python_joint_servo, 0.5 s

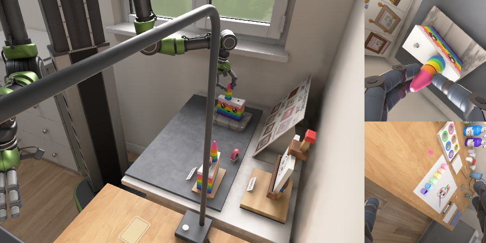R joints 17 6 101 -8 -106 -12, 565 -386 296, 62 -19 -76, 77 -1 64, 126, tips 0 -75 146, 12 74 147, -12 74 147. L joints 59 -2 97 0 -111 0, 287 563 201, 22 35 -91, -47 -78 -41, 15, tips 0 17 145, 12 -15 146, -12 -15 146. Torso joints 823. Base. Camera 1114 -273 835, -67 45 -59, 56 83 0
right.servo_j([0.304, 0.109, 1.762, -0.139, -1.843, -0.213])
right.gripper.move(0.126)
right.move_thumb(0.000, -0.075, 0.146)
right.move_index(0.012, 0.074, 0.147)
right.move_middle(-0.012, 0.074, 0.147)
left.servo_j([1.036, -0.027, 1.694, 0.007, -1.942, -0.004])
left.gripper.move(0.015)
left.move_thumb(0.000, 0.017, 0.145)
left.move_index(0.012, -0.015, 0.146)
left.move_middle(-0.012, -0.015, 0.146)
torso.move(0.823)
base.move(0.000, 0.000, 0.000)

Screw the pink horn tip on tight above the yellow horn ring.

left.servo_j([1.111, 0.027, 1.636, -0.262, -1.740, -1.297])
left.gripper.move(0.000)
left.move_thumb(0.000, 0.004, 0.140)
left.move_index(0.012, -0.005, 0.142)
left.move_middle(-0.012, -0.005, 0.142)
